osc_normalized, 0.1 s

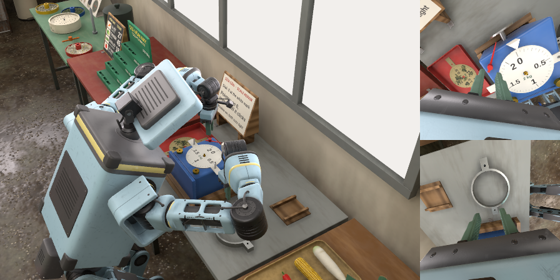R 417 -219 190, 0 2 -100, -100 0 0, 42. L 515 126 222, 0 1 -100, -71 -70 -1, 24. Base. Camera -245 -1228 1397, 38 68 -62, 86 -50 -2

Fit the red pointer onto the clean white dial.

[-0.010, -0.130, -0.108, 0.000, 0.000, 0.000, 0.24, 0.000, 0.000, -0.004, 0.000, 0.000, 0.000, 0.56, 0.000, 0.000, 0.000]
